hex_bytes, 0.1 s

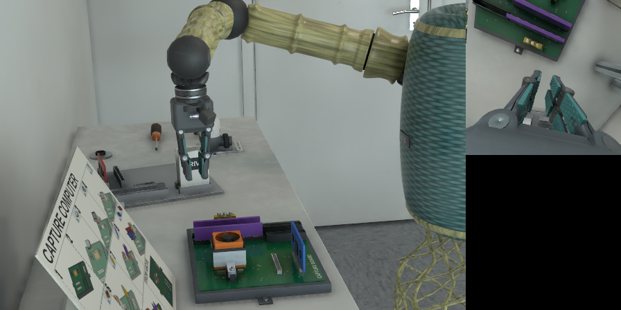R -94 493 1420, 0 100 -1, -98 0 -20, 20. Camera 626, -1 31 95, 100 3 0

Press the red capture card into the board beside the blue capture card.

6BB8B27FE7F38037DBD24
